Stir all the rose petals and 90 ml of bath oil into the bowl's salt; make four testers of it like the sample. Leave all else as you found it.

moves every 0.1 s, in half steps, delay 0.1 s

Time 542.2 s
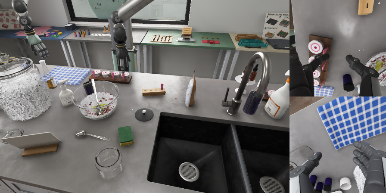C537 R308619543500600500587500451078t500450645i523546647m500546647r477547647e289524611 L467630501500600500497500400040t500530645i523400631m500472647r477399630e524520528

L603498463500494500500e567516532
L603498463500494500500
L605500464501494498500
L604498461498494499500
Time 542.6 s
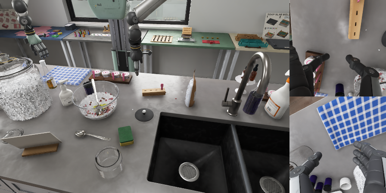C537 R308619543500600500587500451078t500450645i523546647m500546647r477547647e289525611 L490629493500600500501500400040t500530645i523400631m500472647r477399630e538522535

L600498464498494499500e538516527
L603498463500492500500e533520524
L596498466501492498500
L591498467499494497500
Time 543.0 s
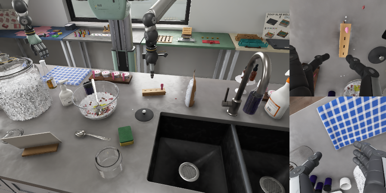C537 R308619543500600500587500451078t500451645i523546647m500546647r477547647e289525611 L512629484500600500506500400040t500530645i523400631m500472647r477399630e546525541

L570500476
L542500488500498500500
L519498495
hold
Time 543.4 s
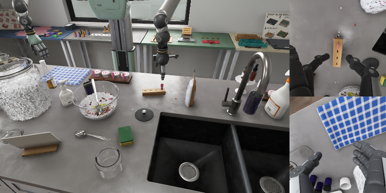C537 R308619543500600500587500451078t500450645i523546647m500546647r477547647e289525611 L523630481500600500508500400040t500530645i523400631m500472647r477399630e547526542

hold
hold
hold
L499498502
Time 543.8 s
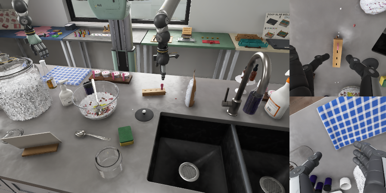C537 R308619543500600500587500451078t500451645i523546647m500546647r477547647e289525611 L523630480500600500508500400040t500530645i523400631m500472647r477399630e548526542

L496498502
hold
hold
hold
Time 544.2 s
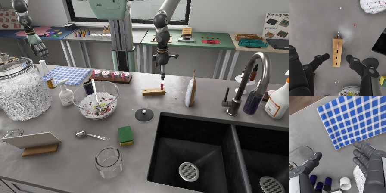C537 R308619543500600500587500451078t500451645i523546647m500546647r477547647e289525611 L522630480500600500508500400040t500530645i523400631m500472647r477399630e547526542

L498516503t500496500i500498498m500504500
L498536503500498500500t500495500m500505500
L496552502t500495500m500505500e494534487
L495560504t500495500m500505500
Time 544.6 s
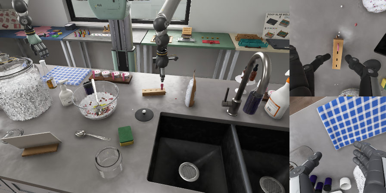C537 R308619543500600500587500451078t500451645i523546647m500546647r477547647e289525611 L522636480500600500509500400032t500526645i523400632m500476647r477399630e546530541

L500556504t500495500m500505500
L499542502t500495500m500505500
L499524502t500495500m500505500
L500514504t500495500m500505500
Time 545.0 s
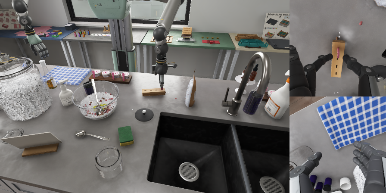C537 R308619543500600500587500451078t500451645i523546647m500546647r477547647e289525611 L522646481501600501509500400021t500521645i523400632m500482647r477399630e544535539

Lt500495500m500505500
L501500503499500502500t500495500m500505500
Lt500495500m500506500
Lt500495500m500506500
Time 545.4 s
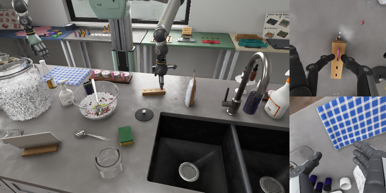C537 R308619543500600500587500451078t500451645i523546647m500546647r477547647e289525611 L522647481500600500509500400010t500515645i523400632m500487647r477399630e544535539

Lt500495500m500506500
Lt500495500m500506500
Lt500495500m500505500
Lt500498499m500503498
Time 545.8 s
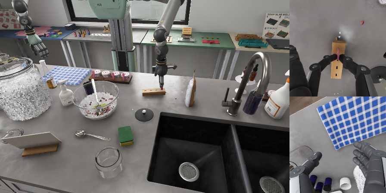C537 R308619543500600500587500451078t500450645i523546647m500546647r477547647e289525611 L522647481500600500509500400001t500511645i523400632m500492648r477399630e545535539

Lt500496498i500499499m500508496r500501500
Lt500493496i500502502m500513493r500504503
Lt500492496i500505504m500513493r500507505
Lt500491496i500507505m500514494r500506505
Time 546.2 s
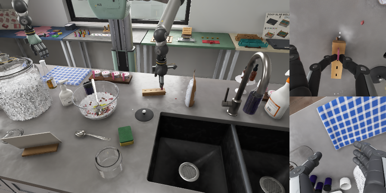C537 R308619543500600500587500451078t500450645i523546647m500546647r477547647e289525611 L522647481500600500509500400000t500510645i523403634m500493646r477406636e545535539

Li500507505m500513494r500504503
L501492503i500507505
L501484503i500507504r500501501
L502470501
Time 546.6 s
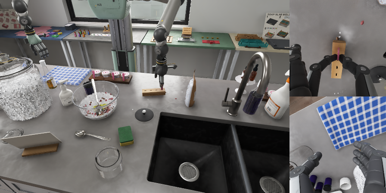C537 R308619543500600500587500451078t500450645i523546647m500546647r477547647e289525611 L522646481500600500509500400000t500510645i523411640m500493646r477410639e545535539

L500456500
L501434503i500505502r500501501
L498418503i500506503
L484412507
